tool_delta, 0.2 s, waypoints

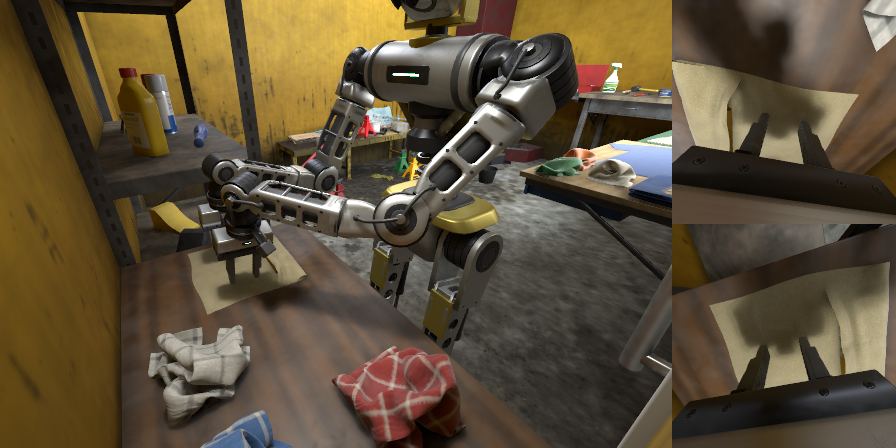R -279 419 685, -10 99 4, 86 6 50, 42. L -210 418 571, -17 98 13, -86 -8 -51, 42. Base. Camera 1269, -1 46 89, 100 2 0

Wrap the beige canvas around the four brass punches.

R499480500499500500495 L507520499500496500495 B500500500
